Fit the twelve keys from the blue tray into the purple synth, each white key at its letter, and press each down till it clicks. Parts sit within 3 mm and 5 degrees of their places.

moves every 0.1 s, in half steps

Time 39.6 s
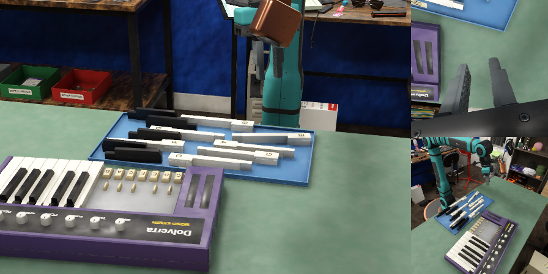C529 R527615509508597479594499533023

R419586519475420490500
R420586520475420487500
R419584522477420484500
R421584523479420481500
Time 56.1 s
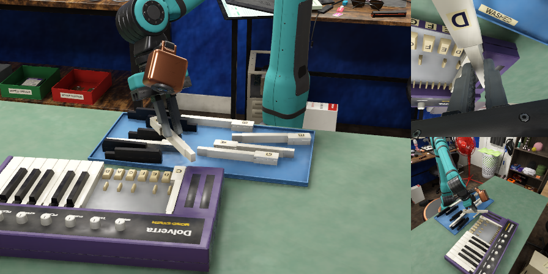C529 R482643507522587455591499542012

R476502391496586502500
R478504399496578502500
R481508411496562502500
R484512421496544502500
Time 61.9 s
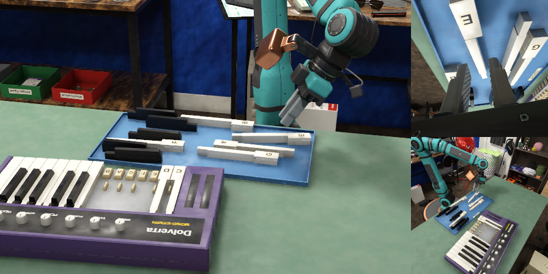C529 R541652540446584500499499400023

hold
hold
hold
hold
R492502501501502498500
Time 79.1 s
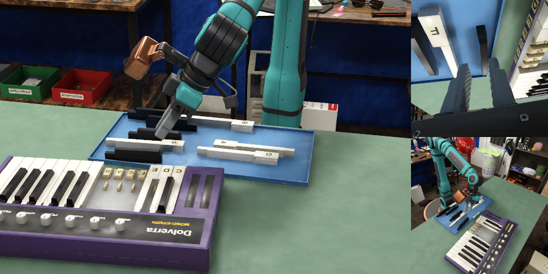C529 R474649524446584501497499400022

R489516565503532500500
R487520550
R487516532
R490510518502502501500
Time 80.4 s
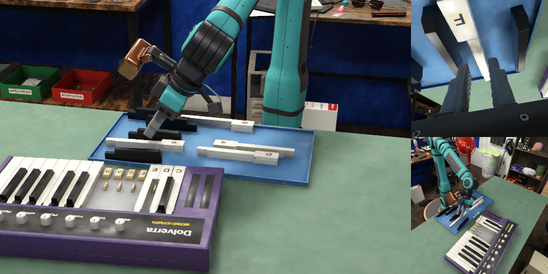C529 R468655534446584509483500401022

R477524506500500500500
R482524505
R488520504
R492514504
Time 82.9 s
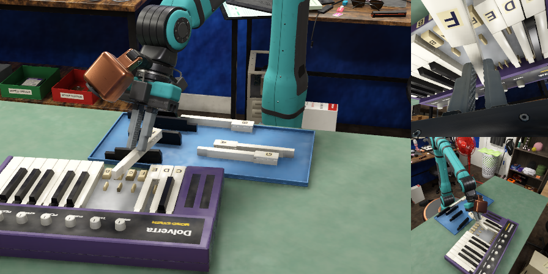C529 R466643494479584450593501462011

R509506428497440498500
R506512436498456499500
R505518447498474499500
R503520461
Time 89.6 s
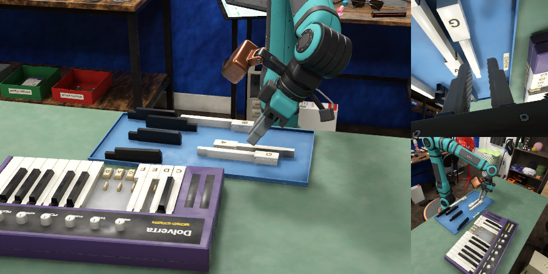C529 R522650518447584510479499402020

R522520525
hold
hold
hold
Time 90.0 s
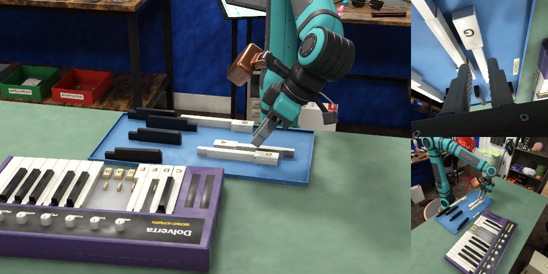C529 R524653521448584512477499403020

hold
R494502505
R484508509501500498500
R474514509
R470518508
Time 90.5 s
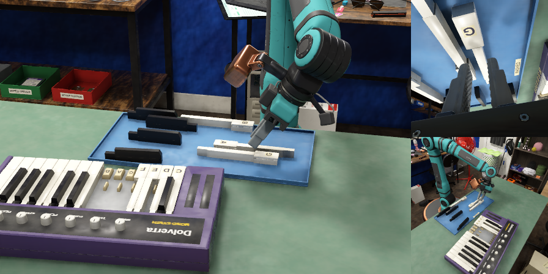C529 R522654521448585512477500403020

R472524509
R477526508
R480526508
R485522504
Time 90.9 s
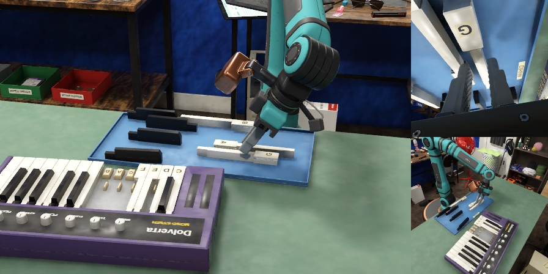C529 R518658522449585512477500403020

R489516505
R495510504500500500480
R498504503
hold
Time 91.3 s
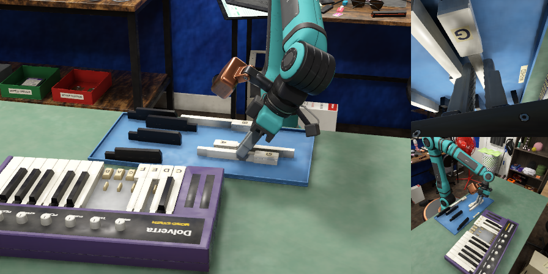C529 R517661523449585512477500403011

hold
R499498502
R499484502
R496468499
R477454491500492500500
R456448479500480500500
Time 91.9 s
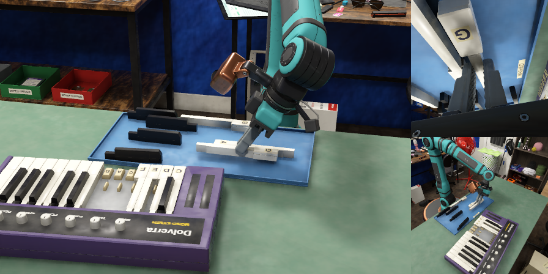C529 R516657522449585512478501403011

R433450463499456502500
R419456451499436502500
R410462444499418502500
R405466441498410503500
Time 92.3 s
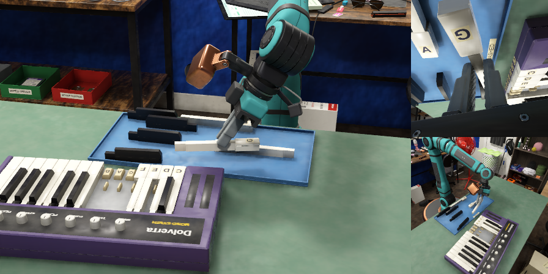C529 R504650515448585497507501400011

R403470440496406502500
R405474441496408502500
R411478443496412502500
R416482446496416502500
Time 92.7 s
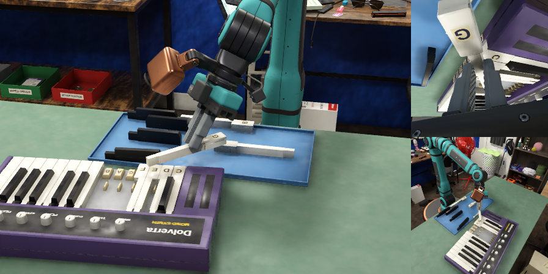C529 R489647505456585472555501417011

R422484448496420502500
R422486451496422502500
R424490452496424502500
R425492453497426500500
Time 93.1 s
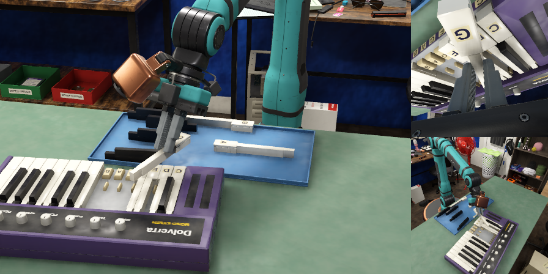C529 R476645497472585455586501449011

R428496453497428500500
R432500455497440500500
R436506458497454500500
R450512467
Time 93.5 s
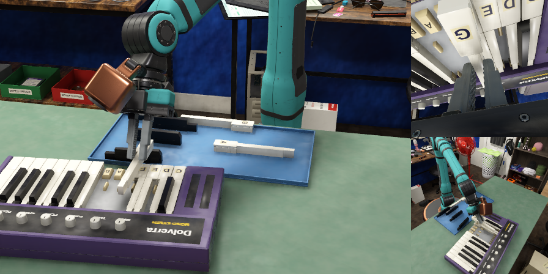C529 R466645490489585448598500479011

R466516476500488500500
R480512486
hold
hold
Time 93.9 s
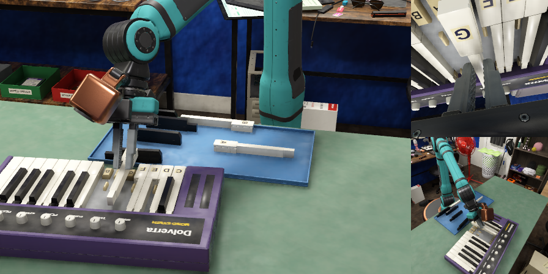C529 R460648486493585447599500487011

hold
hold
R503506500
R504514498499498502500
R504522498
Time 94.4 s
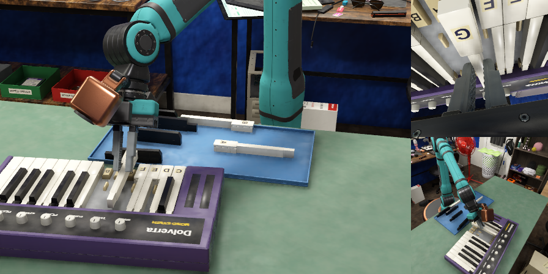C529 R460649485493584447599500487011

R503524500
R503522500
R503518500
R503518500
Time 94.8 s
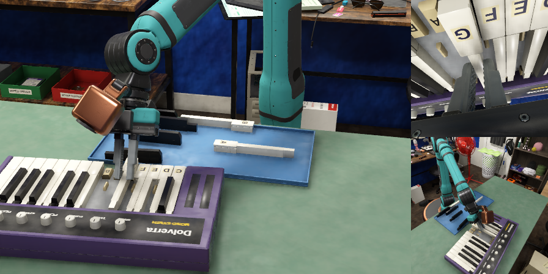C529 R460653485493584447599501488011

R502520501
R502522501
R502522501
R501522498
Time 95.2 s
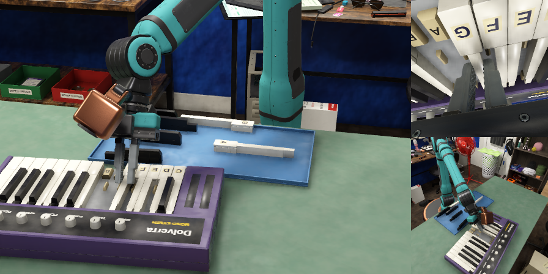C529 R461655485492584446599501488011

R501522498501500498500
hold
hold
R502504501
R502498501503500500500
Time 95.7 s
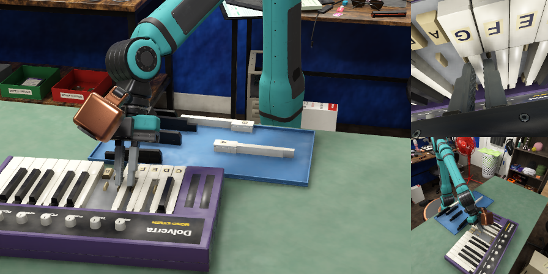C529 R460656485493584446599501488011

R502496501
hold
hold
hold
R502496501500500500510
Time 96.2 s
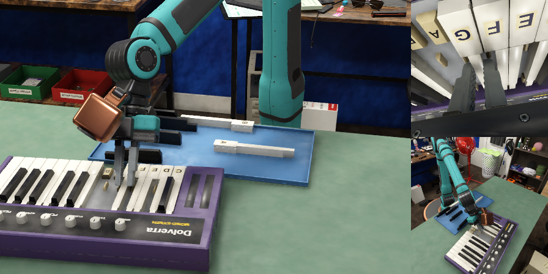C529 R460656485493584447599501488011

R502496501500500500506
hold
hold
R502488504
R503472507
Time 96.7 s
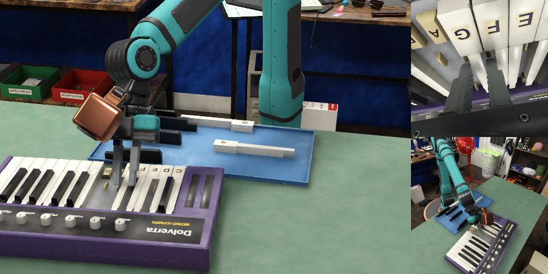C529 R460656485493584447599500488017

R511458520500502500500
R525450537500506500500
R544456560500522500500
R559464580500544500500
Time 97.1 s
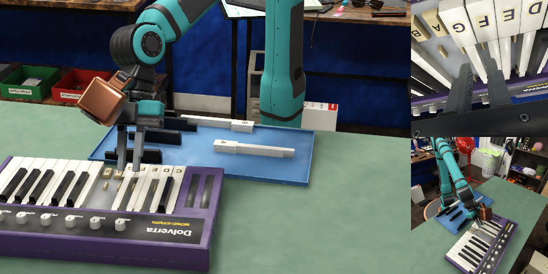C529 R463649490491584447599500484017

R567474593500564500505
R571484601500574500500
R571490601500578500500
R571494601500578500500
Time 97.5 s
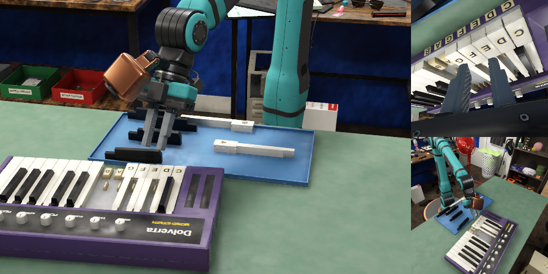C529 R474646505473584454586500449022

R573496602500578500500
R577498607501580498500
R580500609503584500500
R580504612503586500500
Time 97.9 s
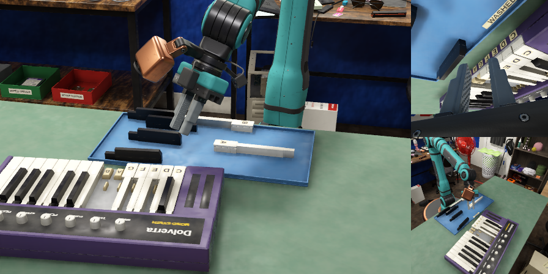C529 R486646522456585470556499417022

R581508615502586501500
R583508616500584500500
R581510615501582498500
R576512609501578498500
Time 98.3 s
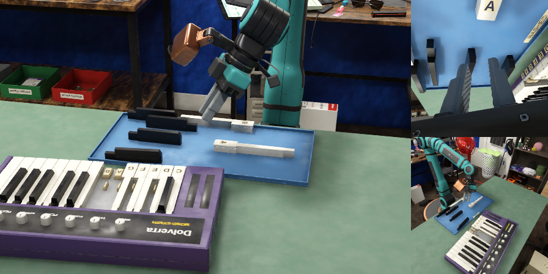C529 R499647540447584492512498401022

R568516598504568498500
R558516584504550498500
R547518572504532498500
R532518556
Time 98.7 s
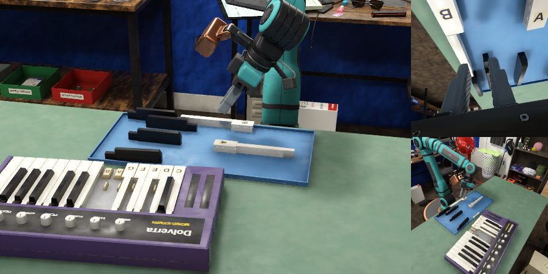C529 R508650553447584508482499402022

R519520540502508497500
R508514523
hold
hold
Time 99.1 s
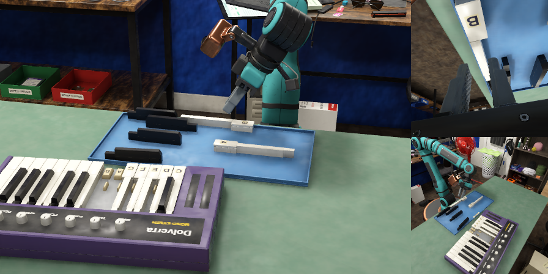C529 R511653559448585512477500403022

R502500501
hold
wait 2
R492502501
R482506505
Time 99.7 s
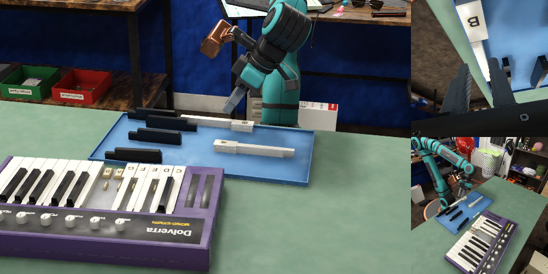C529 R511653559449585512477500403022

R471512507
R467518509
R471522507
R477526506
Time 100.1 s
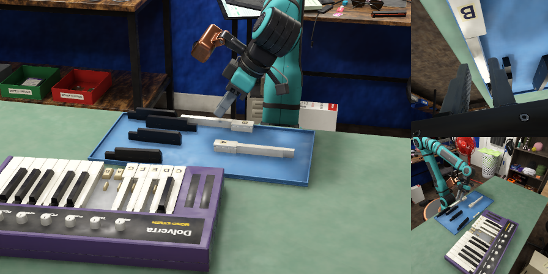C529 R506656560449585512477500403022

R484524506
R487520505
R492514504
R493508503499500502478
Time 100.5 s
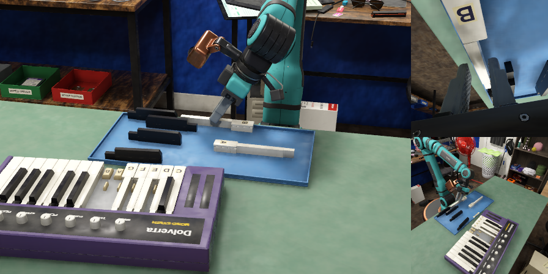C529 R504660561449585512477500403022

hold
R499500502
hold
R502496501
R502486501
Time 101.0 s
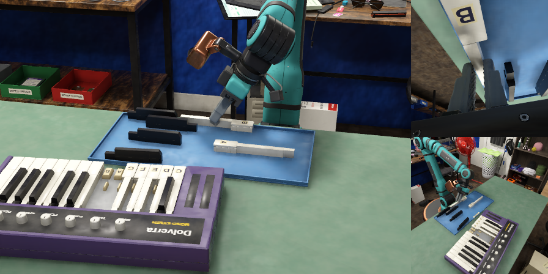C529 R503660561448585512477500403011

R502470501
R500446500
R493432495500498500500
R475428470500488500500
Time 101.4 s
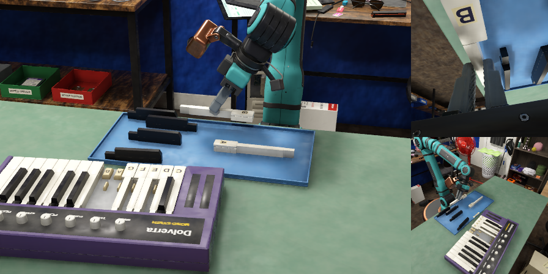C529 R503652560448585512477499403011

R451438441500474500500
R430452412502454501500
R418466397502438501500
R414476389499426502500
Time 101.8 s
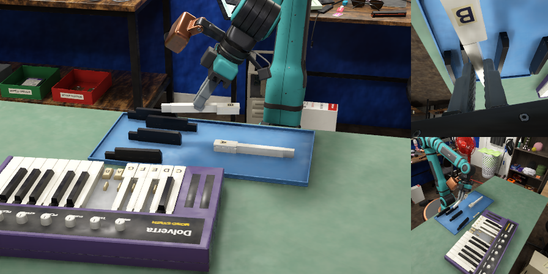C529 R492645547448585500502501400011

R412480385497420500500
R413484383496418502500
R413488383496418502500
R415490385496418502500
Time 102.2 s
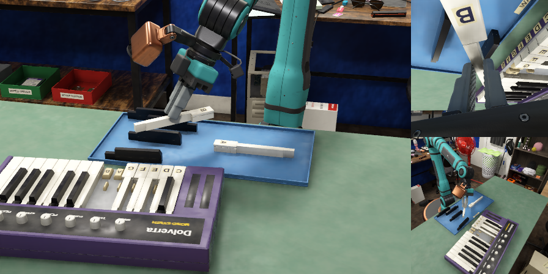C529 R480643530453586480541501409011

R416492386496420502500
R418494387496420502500
R418496387496420502500
R420500388496420502500
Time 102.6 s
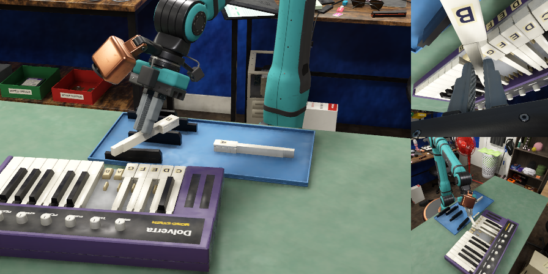C529 R465642509468585459580500440011

R421502389497420500500
R428506396497424500500
R436508407497432500500
R444512420497450500500
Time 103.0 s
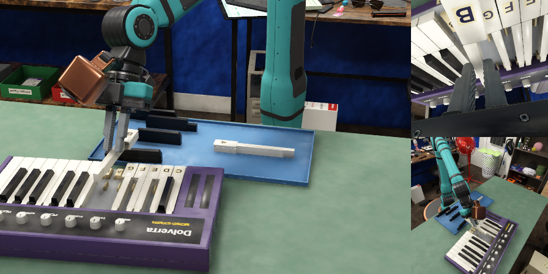C529 R454643493487585449597501477011

R454514434498468499500
R465516449
R476516464
R488512479
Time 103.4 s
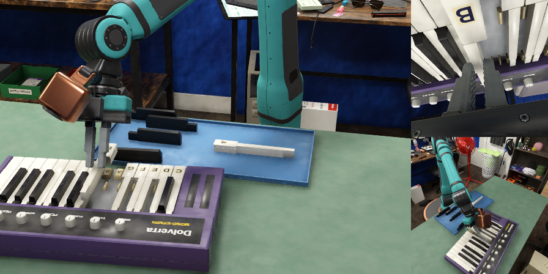C529 R448646485493585448599500487011

hold
R501498498499500502500
R502496501
hold
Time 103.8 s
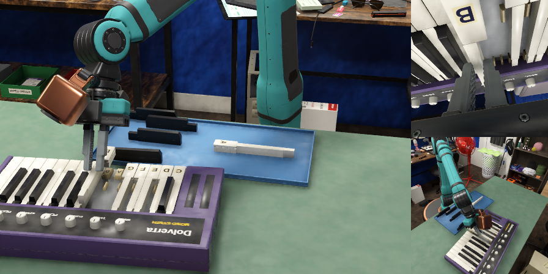C529 R447647484493585447599500487011

R502498501
R502502501
R500510500
R501518498
R501524498
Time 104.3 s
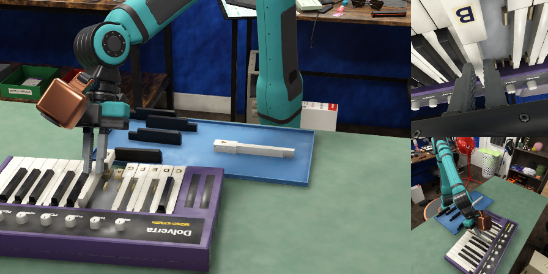C529 R447649483493585447599500487011

R503526500
R502522501
R500518500
R500512500
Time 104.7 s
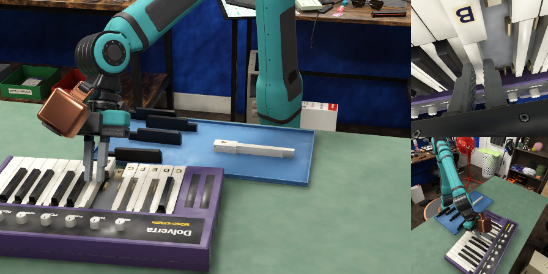C529 R447653483493585447599500487011

R500510500
R502506501
R502504501
hold
hold
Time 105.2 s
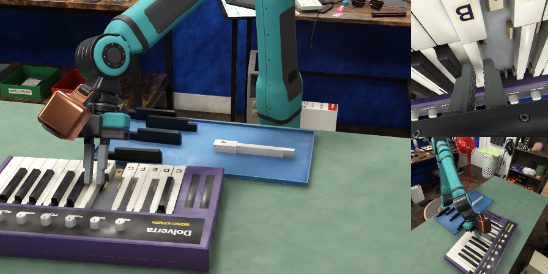C529 R447654483493585447599500487011

R502502501500500500510
R502502501500500500506
hold
hold
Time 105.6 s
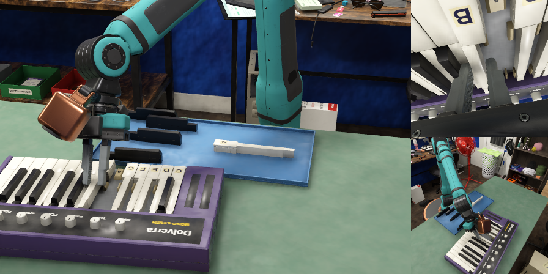C529 R447654483493585447599500487017

R502496501
R502490501
R502482501
R502478501
R503478500500500500483
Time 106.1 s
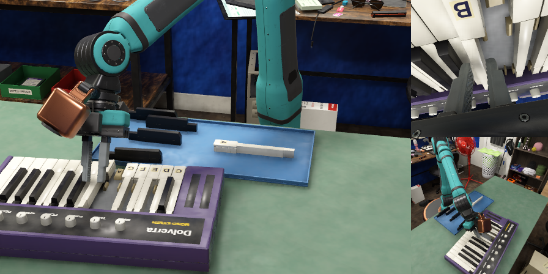C529 R447652483493585447599500487016

R506484499
R507492497
R507500500
R506508499
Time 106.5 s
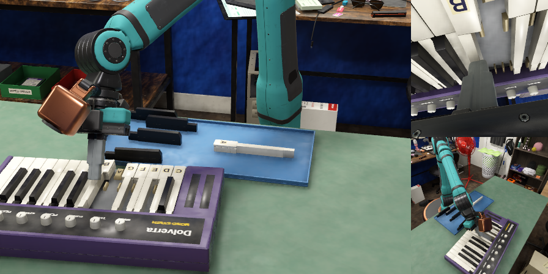C529 R447651483493585447599500487000

R504516501
R502520501
R502524501
R502526501
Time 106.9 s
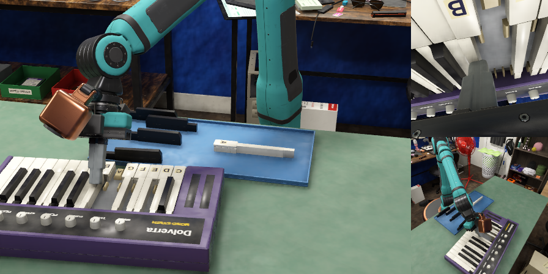C529 R448654483493584447599500487000

R502524501
R500514503
R500508503503498500500
R500500503
